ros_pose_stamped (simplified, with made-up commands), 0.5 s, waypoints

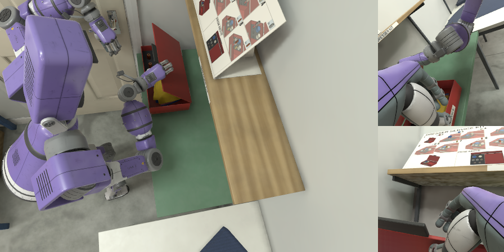R 510 183 236, 65 51 -56, 72 -20 66, 29, tips 15 25 124, 21 69 125, 4 68 125, -13 69 122. L 315 312 272, 4 -8 -100, -37 92 -9, 13, tips 15 -33 125, 21 -60 126, 4 -61 125, -13 -61 121. Base. Camera 259 -389 1113, 24 28 -93, 89 -43 11
right_pose: {position: {x: 0.5097, y: 0.1827, z: 0.2357}, orientation: {x: 0.621, y: 0.629, z: 0.464, w: 0.061}}
right_gripper: {position: 0.0289}
right_thumb: {thumb_x: 0.0150, thumb_y: 0.0247, thumb_z: 0.1242}
right_index: {index_x: 0.0210, index_y: 0.0687, index_z: 0.1254}
right_middle: {middle_x: 0.0042, middle_y: 0.0685, middle_z: 0.1248}
right_ring: {ring_x: -0.0127, ring_y: 0.0691, ring_z: 0.1216}
left_pose: {position: {x: 0.3146, y: 0.3120, z: 0.2720}, orientation: {x: -0.191, y: 0.981, z: -0.043, w: 0.011}}
left_gripper: {position: 0.0127}
left_thumb: {thumb_x: 0.0149, thumb_y: -0.0328, thumb_z: 0.1246}
left_index: {index_x: 0.0210, index_y: -0.0602, index_z: 0.1255}
left_middle: {middle_x: 0.0039, middle_y: -0.0609, middle_z: 0.1251}
left_ring: {ring_x: -0.0126, ring_y: -0.0612, ring_z: 0.1215}
base: {forward: 0.0000, left: 0.0000, turn_left: 0.000}

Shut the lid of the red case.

right_pose: {position: {x: 0.4986, y: 0.2098, z: 0.2208}, orientation: {x: 0.598, y: 0.646, z: 0.465, w: 0.095}}
right_gripper: {position: 0.0269}
right_thumb: {thumb_x: 0.0158, thumb_y: 0.0265, thumb_z: 0.1241}
right_index: {index_x: 0.0209, index_y: 0.0686, index_z: 0.1253}
right_middle: {middle_x: 0.0041, middle_y: 0.0683, middle_z: 0.1248}
right_ring: {ring_x: -0.0127, ring_y: 0.0697, ring_z: 0.1216}
left_pose: {position: {x: 0.3146, y: 0.3120, z: 0.2719}, orientation: {x: -0.191, y: 0.981, z: -0.043, w: 0.010}}
left_gripper: {position: 0.0130}
left_thumb: {thumb_x: 0.0150, thumb_y: -0.0325, thumb_z: 0.1249}
left_middle: {middle_x: 0.0039, middle_y: -0.0601, middle_z: 0.1259}
left_ring: {ring_x: -0.0125, ring_y: -0.0606, ring_z: 0.1215}
base: {forward: 0.0000, left: -0.0002, turn_left: 0.000}
